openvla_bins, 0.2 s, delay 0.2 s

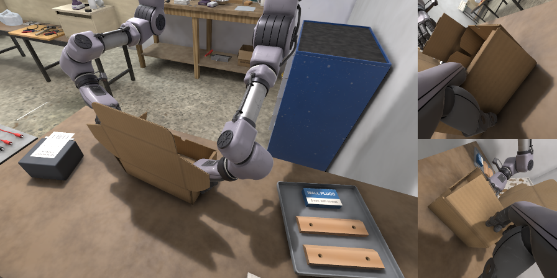R -317 -34 673, -6 93 36, 87 22 -43, 96, tips 15 -12 123, 26 105 125, 5 106 125, -16 106 122, -40 101 103. L -25 148 634, -26 80 54, 79 50 -36, 5, tips 14 -38 124, 22 -59 124, 5 -57 126, -12 -56 121, -31 -63 109. Base. Camera 561, 1 -73 -69

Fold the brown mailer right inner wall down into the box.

135 126 125 125 129 129 246 128 134 129 128 123 130 128 125 128 128 126 128 129 126 128 128 128 128 128 128 128 0 128 128 128 128 128 128 128 128 128 128 128 128 128 128 128 128 128 128
